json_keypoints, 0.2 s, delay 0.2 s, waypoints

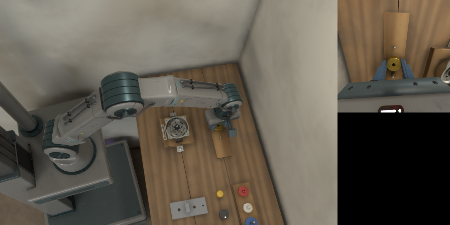R 589 -69 888, 0 -1 -100, -100 -2 0, 36. Camera 279 -464 2053, 12 39 -91, 96 -28 1
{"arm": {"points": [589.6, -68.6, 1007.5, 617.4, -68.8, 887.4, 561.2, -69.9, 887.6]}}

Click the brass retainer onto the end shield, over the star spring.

{"arm": {"points": [585.7, -67.7, 1024.7, 595.7, -68.1, 904.7, 575.4, -68.3, 904.8]}}
